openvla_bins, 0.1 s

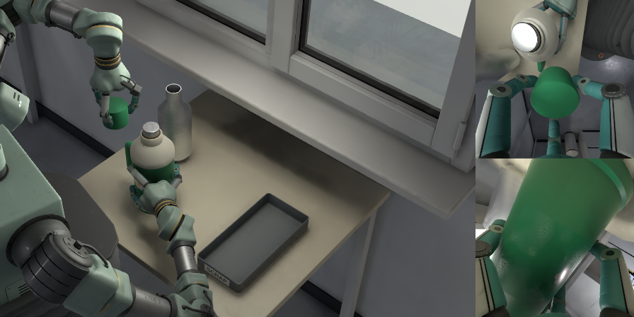R -241 46 1994, -40 -50 77, -91 27 -30, 102, tips 0 -84 143, 30 37 148, -32 34 147. L -304 -114 1869, -2 72 69, -18 68 -71, 56, tips 0 38 146, 32 -19 146, -28 -17 146. Base. Camera 1509, 3 -72 -69

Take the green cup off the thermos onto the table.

128 127 128 128 128 128 156 128 128 128 128 128 128 128 128 128 117 139 140 128 132 132 74 128 128 128 128 128 128 128 128 128 128 128 128
